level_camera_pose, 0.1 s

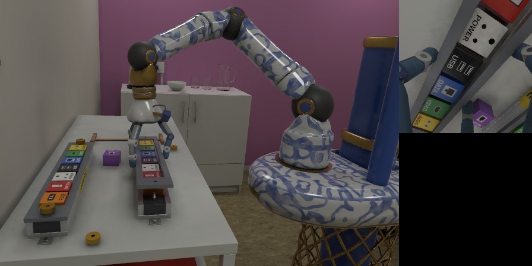R -120 289 773, 7 100 -5, -97 6 -22, 104, tips 0 -47 149, 56 37 146, -55 36 146. Base. Camera 1214, 2 28 96, 100 -6 0
R470572443507600495403506478104t500500500i500500500m500500500 B500500500

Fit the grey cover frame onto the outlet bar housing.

R470574443507600496403506478089t500511499i500495500m500495500
